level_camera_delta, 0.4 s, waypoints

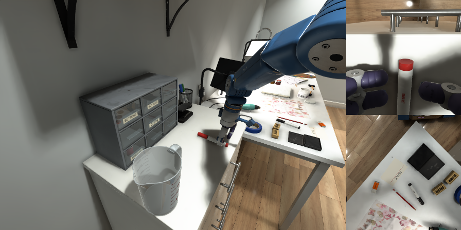R 838 187 689, 0 100 0, -98 0 -20, 126, tips 0 -75 146, 12 74 147, -12 74 147. L 199 414 510, -6 100 4, -60 0 -80, 30, tips 0 24 130, 12 -23 131, -12 -23 131. Camera 438, -1 50 87, 100 1 0

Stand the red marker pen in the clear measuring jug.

R500500500500500500500 L498516502500500500499t500500500i500500500m500500500
